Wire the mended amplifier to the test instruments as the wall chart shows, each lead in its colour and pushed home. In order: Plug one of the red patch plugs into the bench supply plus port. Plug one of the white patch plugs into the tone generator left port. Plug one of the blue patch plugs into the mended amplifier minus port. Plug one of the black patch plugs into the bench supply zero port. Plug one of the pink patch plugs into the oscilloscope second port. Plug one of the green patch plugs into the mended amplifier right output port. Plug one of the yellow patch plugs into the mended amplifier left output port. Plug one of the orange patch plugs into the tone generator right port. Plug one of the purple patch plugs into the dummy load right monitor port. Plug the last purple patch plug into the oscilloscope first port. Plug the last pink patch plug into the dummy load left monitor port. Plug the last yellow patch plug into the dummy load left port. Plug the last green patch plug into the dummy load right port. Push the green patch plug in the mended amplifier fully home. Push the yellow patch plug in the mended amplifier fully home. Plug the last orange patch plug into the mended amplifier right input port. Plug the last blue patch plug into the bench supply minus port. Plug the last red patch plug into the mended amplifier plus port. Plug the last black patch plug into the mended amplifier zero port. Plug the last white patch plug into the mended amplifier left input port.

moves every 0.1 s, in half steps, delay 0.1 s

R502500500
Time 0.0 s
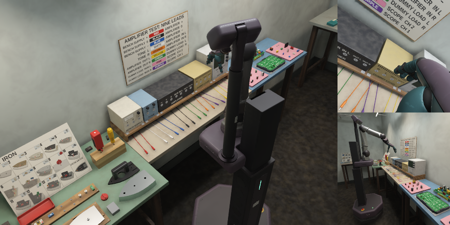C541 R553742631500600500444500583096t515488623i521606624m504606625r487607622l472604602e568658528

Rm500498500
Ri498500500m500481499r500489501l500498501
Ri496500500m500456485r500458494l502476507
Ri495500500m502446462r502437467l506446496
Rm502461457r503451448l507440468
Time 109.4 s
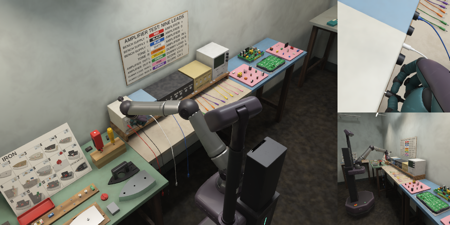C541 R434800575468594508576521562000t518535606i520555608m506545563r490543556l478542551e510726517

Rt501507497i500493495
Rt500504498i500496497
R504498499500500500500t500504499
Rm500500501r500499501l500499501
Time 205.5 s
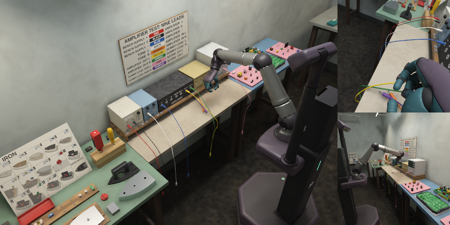C541 R554792636517594470422495438007t517531606i518563608m507544574r491540566l478539559e614722603

hold
hold
R502500498
hold
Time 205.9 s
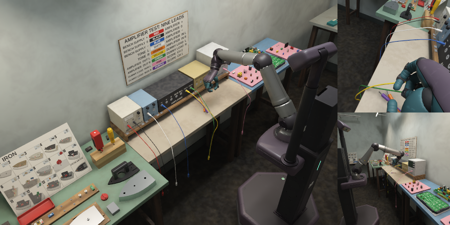C541 R554792636517594470422495438007t517531606i518563608m507544574r491540566l478539559e614722603

hold
hold
R495534505
R490570513
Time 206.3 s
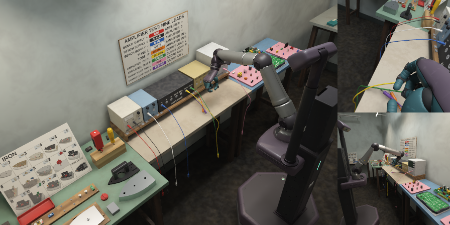C541 R554793636517594470422495438007t517531606i518563608m507544574r491540566l478539559e614722603

R482600520
R481612523
R481614523
R482610520e464564537
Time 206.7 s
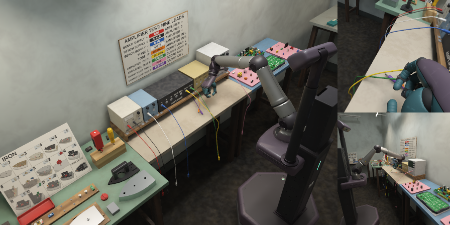C541 R551807639517594470422495438007t517531606i518563608m507544574r491540566l478539559e611728608

R488580516
hold
hold
R502504500
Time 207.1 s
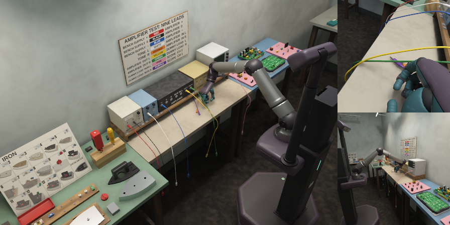C541 R549819641517594470422495438007t517531606i518563608m507544574r491540566l478539559e607736613

hold
hold
hold
hold
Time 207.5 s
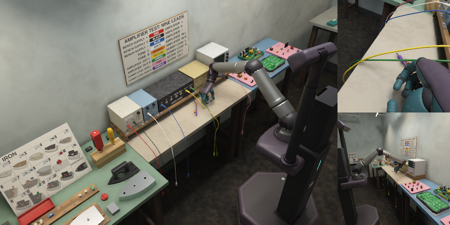C541 R549819641517594470422495438007t517531606i518563608m507544574r491540566l478539559e607736613

hold
hold
hold
hold
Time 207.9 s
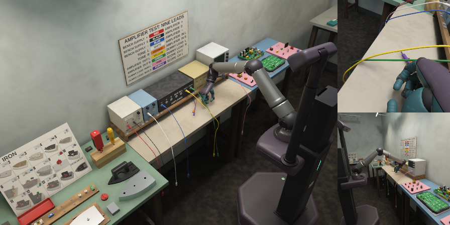C541 R549819641517594470422495438007t517531606i518563608m507544574r491540566l478539559e607736613

hold
hold
hold
hold
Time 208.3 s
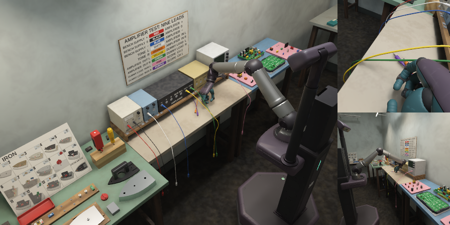C541 R549819641517594470422495438007t517531606i518563608m507544574r491540566l478539559e607736613

hold
hold
hold
hold
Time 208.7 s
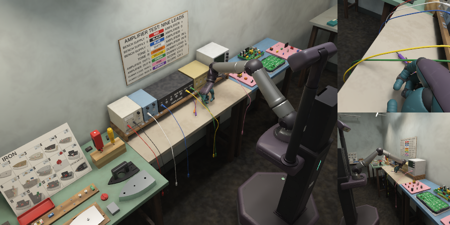C541 R549819641517594470422495438007t517531606i518563608m507544574r491540566l478539559e607736613

hold
hold
hold
hold
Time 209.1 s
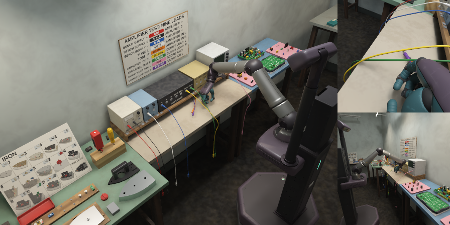C541 R549819641517594470422495438007t517531606i518563608m507544574r491540566l478539559e607736613

hold
hold
hold
hold
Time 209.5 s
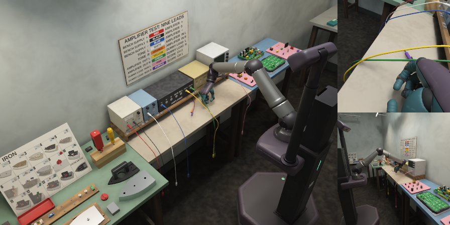C541 R549819641517594470422495438007t517531606i518563608m507544574r491540566l478539559e607736613

hold
hold
hold
hold
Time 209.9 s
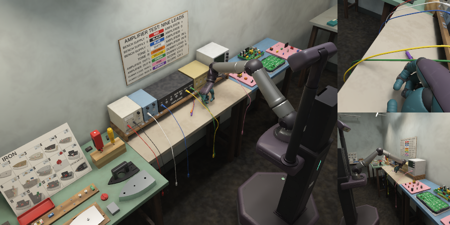C541 R549819641517594470422495438007t517531606i518563608m507544574r491540566l478539559e607736613

hold
hold
hold
hold
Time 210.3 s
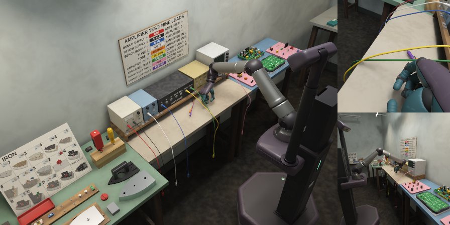C541 R549819641517594470422495438007t517531606i518563608m507544574r491540566l478539559e607736613

hold
hold
hold
hold
